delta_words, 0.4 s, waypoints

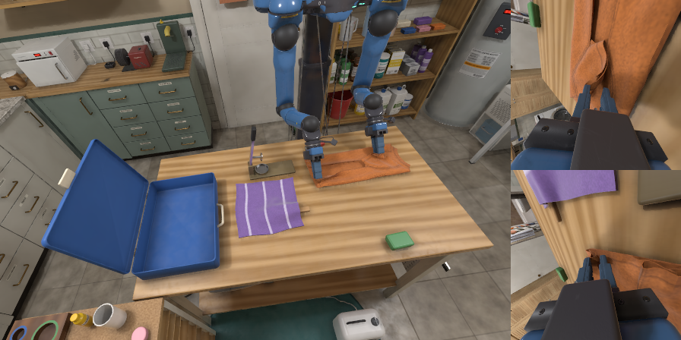R 203 807 645, 10 71 -70, -9 70 70, 17. L 499 801 767, 9 71 -70, -9 71 70, 22. Base. Camera 837, -6 75 65, 100 8 0

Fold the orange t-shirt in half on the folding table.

R left 6 up 4 away 49 tipaway 9 tipleft 1 open 3 L left 7 up 6 away 49 tipaway 9 tipleft 1 close 1 B500500500
